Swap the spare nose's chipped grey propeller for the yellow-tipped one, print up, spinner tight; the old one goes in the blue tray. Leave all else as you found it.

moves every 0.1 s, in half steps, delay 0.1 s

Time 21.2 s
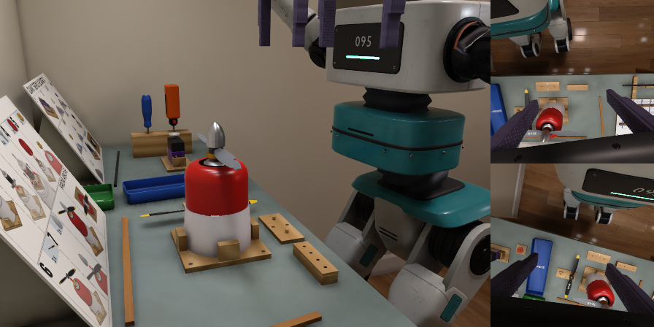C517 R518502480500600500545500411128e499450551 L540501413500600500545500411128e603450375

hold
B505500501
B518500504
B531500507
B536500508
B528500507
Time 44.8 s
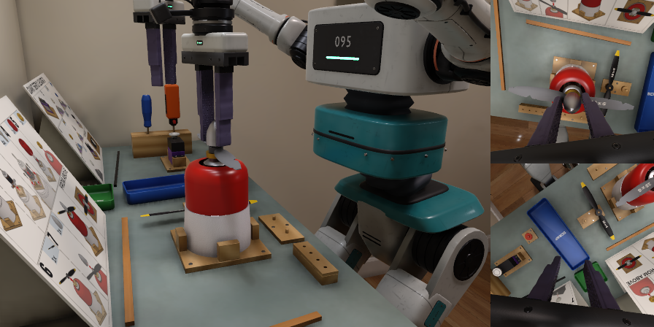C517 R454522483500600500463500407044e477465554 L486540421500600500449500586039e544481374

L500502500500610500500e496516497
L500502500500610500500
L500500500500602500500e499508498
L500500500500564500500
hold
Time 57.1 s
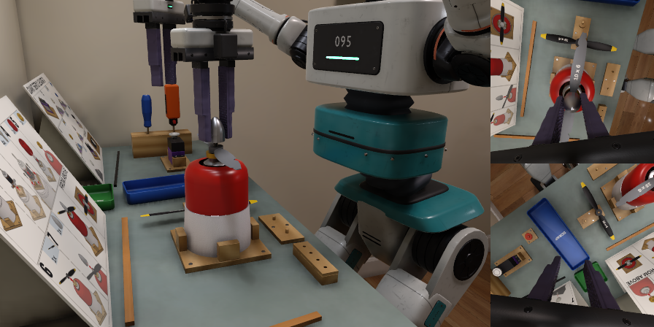C517 R454522483500600500463500407044e477465554 L486539421500600500579500561031e551454387

L503444496e515480508
R503500496500502500500 L507428487e524478503
R511504478500508500500 L523436463
R522506456500518500500 L537456434
R533508435500526500500e499478448 L547476418
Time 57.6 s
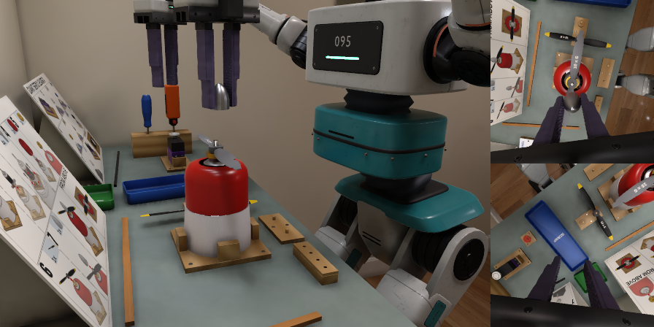C517 R456523478500600500457500410044e477464550 L491523413499600500579500561031e560449384

R541510421500532500500e502474433 L551488413
R545512415500534500500e503476426 L551492413
R547514414500534500500e504482423 L551492413
R547514414498534501500e508484423 L549492414
R547514414498536501500e513486423 L551494413e556530452
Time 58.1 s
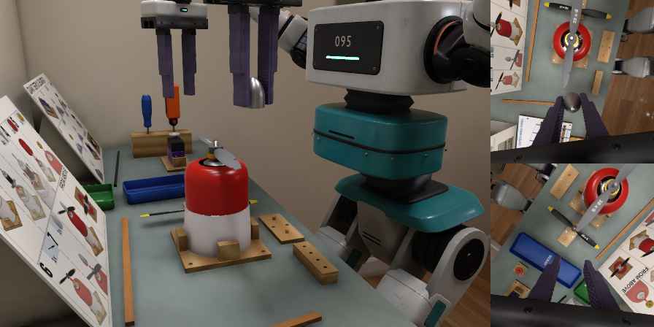C517 R467526458500600501433501425044e477459534 L503520392500600500579500561031e575451373

R545512415497536499500e516490421 L550492412
R544512413497534499500e520494419 L548494413
R545512415500534500500e525498416 L547492418
R545514415498534501500e528502417 L543494424
R543520420498534501500e530506425 L533496443
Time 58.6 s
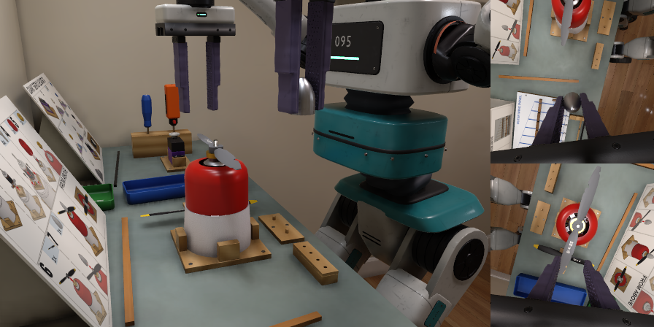C517 R481530431500600501411500455044e484457506 L518518366499600500579500561031e593460361

R535524431497530499500e526510434 L520496466
R522528456497518499500 L508498485
R508528485
R501518497
hold
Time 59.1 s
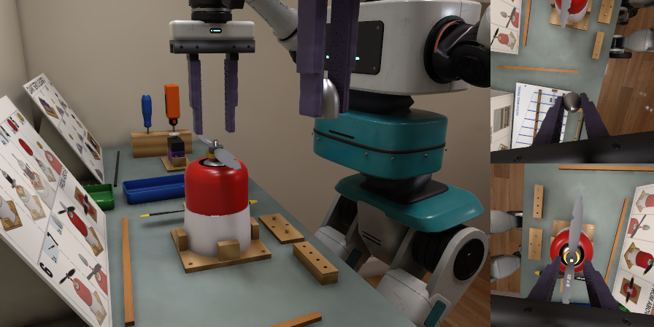C517 R486536421500600500405500468044e488459496 L521518362500600500579500561031e595461360

hold
hold
R502516499500496500500
R504534498500494500500
R504536498
R502526499
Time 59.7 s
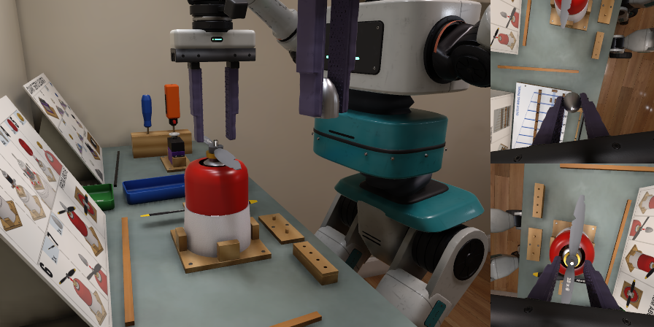C517 R487540421500600500406500466044e487461495 L521518362500600500579500561031e595461360

hold
R501504502
hold
R498500501500500500460
R499498498500500500460
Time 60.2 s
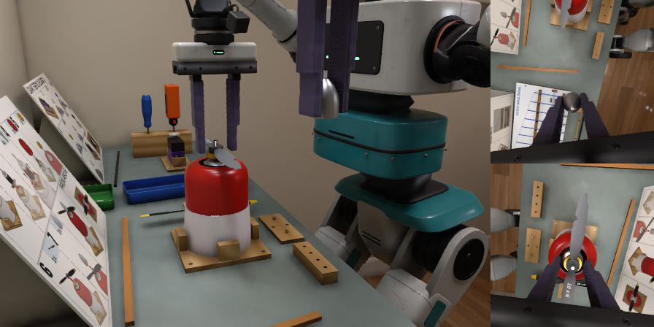C517 R487544421500600500406500466044e486462495 L521518362500600500579500561031e595461360

R500500500500500500460
hold
hold
R500500500500500500473
hold
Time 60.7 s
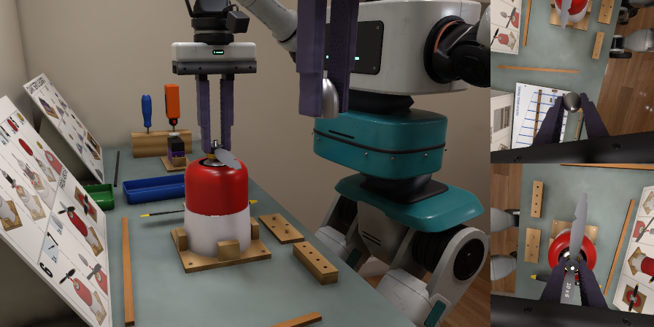C517 R487544421500600500406500465023e486462495 L521518362500600500579500561031e595461360

hold
R500494500
R500486500
R500474500
R500464500
R498456505500498500500e509482509
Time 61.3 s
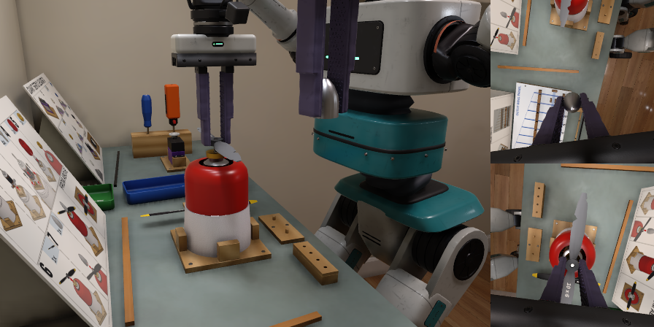C517 R487540421500600500406500465023e487461495 L521518362500600500579500561031e595461360

R493452517500492500500e506478520
R486460537500482500500e493480538
R480480556502472499500
R476494570502466499500
R474500573502464499500
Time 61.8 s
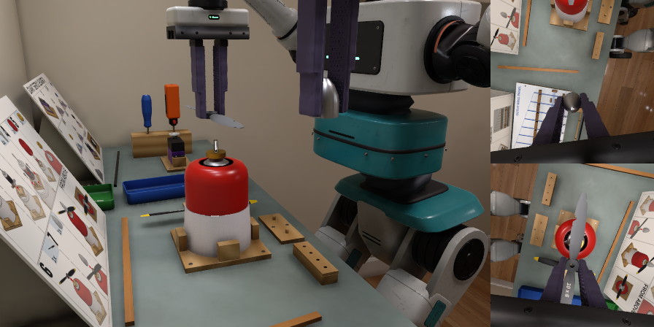C517 R483531431500600500413500451023e485457504 L521518362500600500579500561031e595461360

R474502573500464500500
R474502573500464500500e480504572
R474500573502464499500e485504569
R474500573503464501500
R475502572503464501500
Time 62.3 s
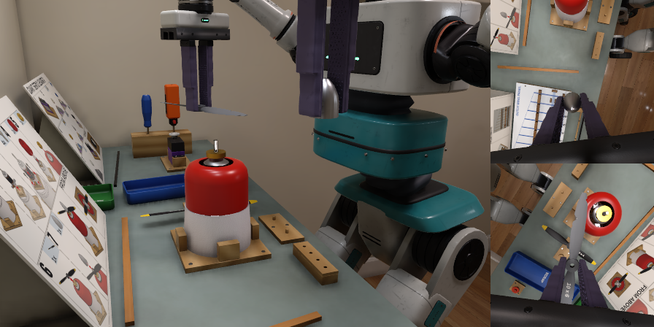C517 R475531453500600499438499422023e478459528 L521518362500600500579500561031e595461360

R474500573502464499500
R474500573502464499500
R475502572502464499500
R476506570500464500500e501520565
R476512565500464500500
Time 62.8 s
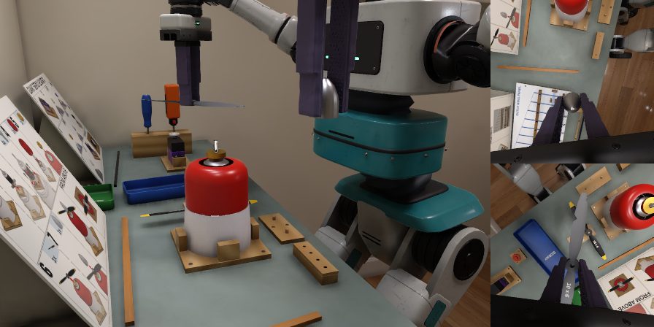C517 R468532473500600499469499405023e476465548 L521518362500600500579500561031e595461360

R479522559503464501500
R481532553503464501500
R483542548500464500500
R486554542500464500500
R489566533503464501500
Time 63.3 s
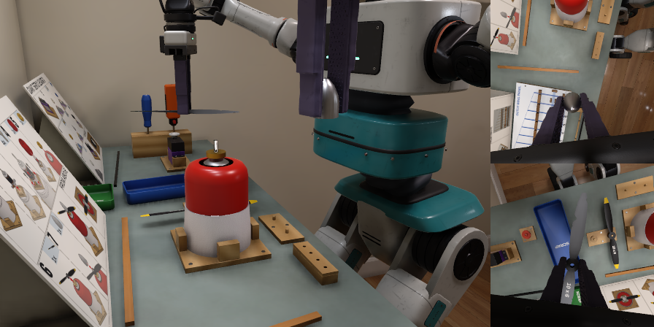C517 R464540486500600499499499400023e476472559 L521518362500600500579500561031e595461360

R489576526500464500500e498532522
R492580523500464500500
R494582522500466500500
R494570519500470500500
R496550514500478500500
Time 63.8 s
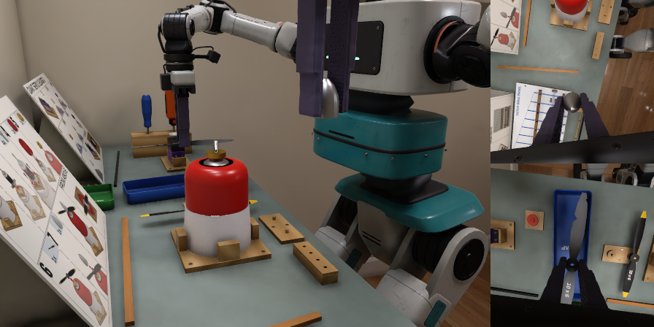C517 R461561493501600500533500405023e475482565 L521518362500600500579500561031e595461360

R497528506499488503500
hold
R500502500500500500500
hold
hold
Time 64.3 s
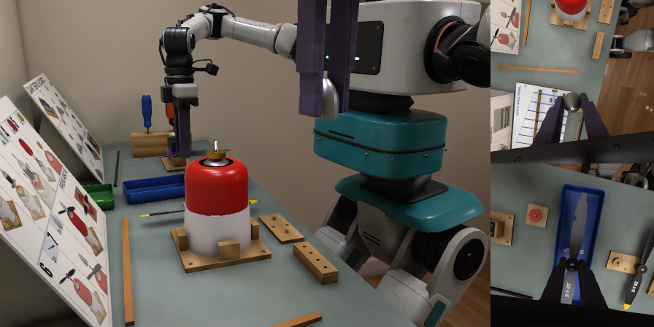C517 R461567494500600500540500408023e475486567 L521518362500600500579500561031e595461360

R500520500
R502542499500502500500
R501564497e491514487
R501576497500502500500
R502566499
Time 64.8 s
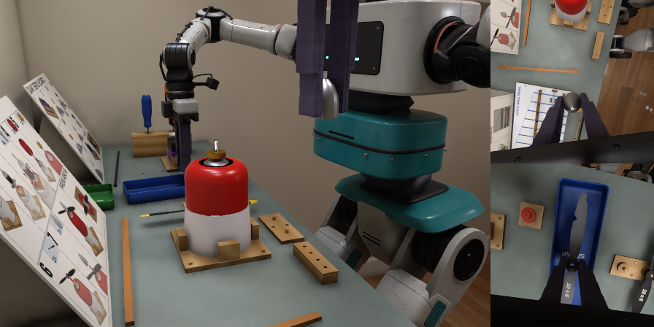C517 R461577494500600500539500408023e473488565 L521518362500600500579500561031e595461360

R502548499
R500530500
R500520500498500501517
hold
R500502500
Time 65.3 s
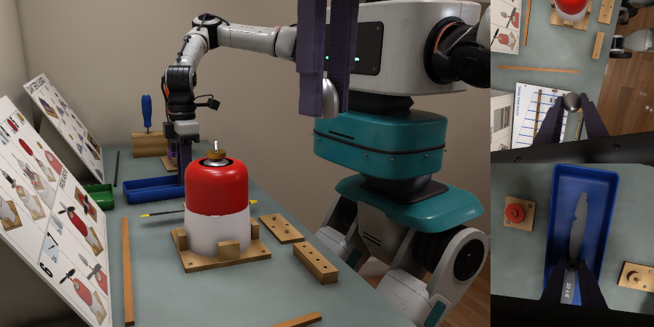C517 R461588494500600500539500408025e471493563 L521518362500600500579500561031e595461360

hold
hold
hold
R500484500
R500466500
R503444496
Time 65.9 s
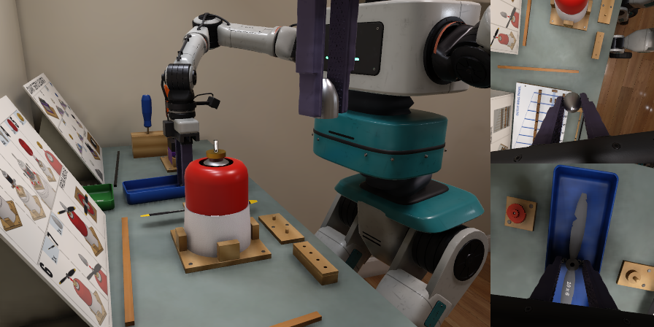C517 R461585494500600500539500408040e472492563 L520518362500600500579500561031e595461360

R506432486e504468495
R515446456502502499500
R526470427502502499503
R532488412500504500500
R534496407e479484407
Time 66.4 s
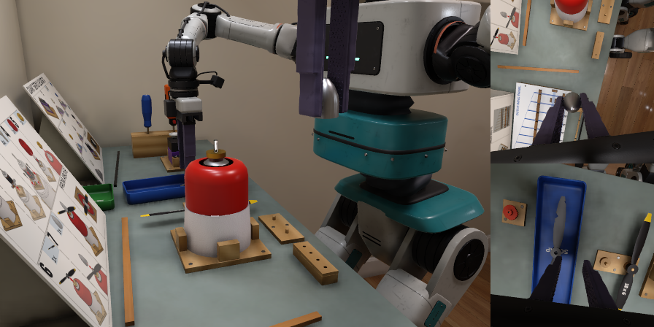C517 R465573482500600500538500407040e470486557 L521518362500600500579500561031e595461360

R533500405500502500500e484486402
R534502407500502500500e490492405
R534504411499504498500
R530504420
R517514448
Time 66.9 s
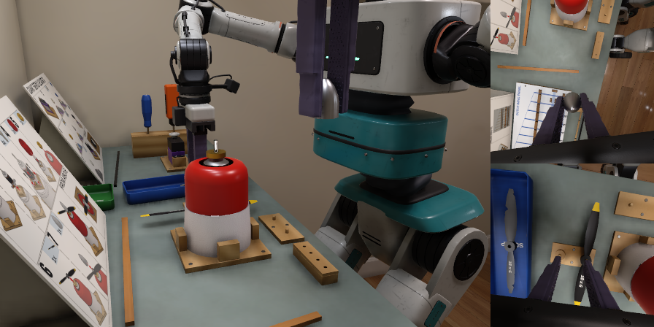C517 R475573457500600501535501406043e466483530 L521518362500600500579500561031e595461360

R508522477
R502516495
R499504498498500501500
hold
hold
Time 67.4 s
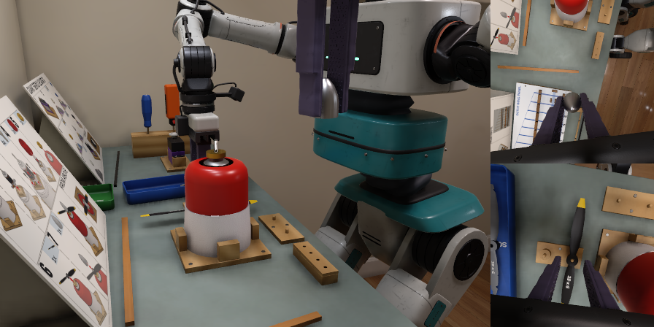C517 R476576452500600500535500406043e466486522 L521518362500600500579500561031e595461360

R498514501
R498528501500502500500
R498530501
R497526499
R500522500
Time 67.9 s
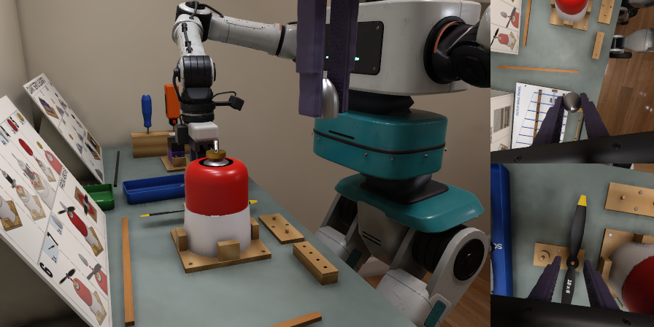C517 R476581452500600500534500406043e466488522 L521518362500600500579500561031e595461360

R500516500e500502496
R500508500
hold
hold
R500500500500500500460
R500500500500500500460
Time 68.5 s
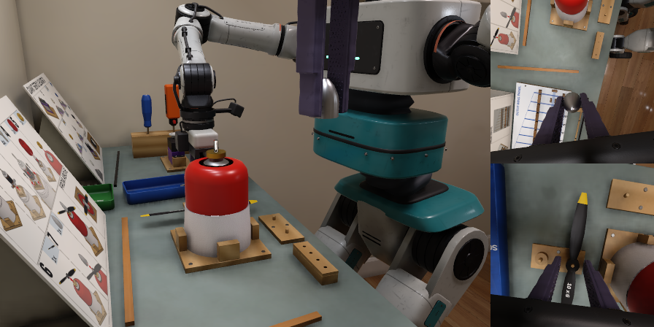C517 R476584452500600500534500406043e466489521 L521518362500600500579500561031e595461360

R500500500500500500460
R500500500500500500472
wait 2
R500498500
R500494500
R500486500
